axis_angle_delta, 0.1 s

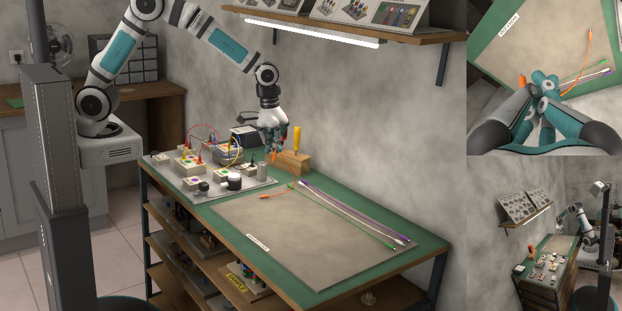R 518 -350 255, 9 -14 -99, 100 3 8, 23, tips 0 8 140, -28 0 128, 6 -27 133, 21 -8 134, 11 18 136. Base. Camera -353 -1459 817, 50 78 -38, 85 -53 2

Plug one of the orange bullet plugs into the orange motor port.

position: -1.2 -4.8 -2.4; rotation: -0.29 0.39 0.87 10.0; gripper: 6.5; thumb: 0.0 2.1 -2.1; index: -1.2 1.3 -2.0; middle: -3.2 -1.0 -3.0; ring: 0.6 -2.9 -3.1; little: 3.5 -1.2 -3.4
base: 0.0 0.0 0.0
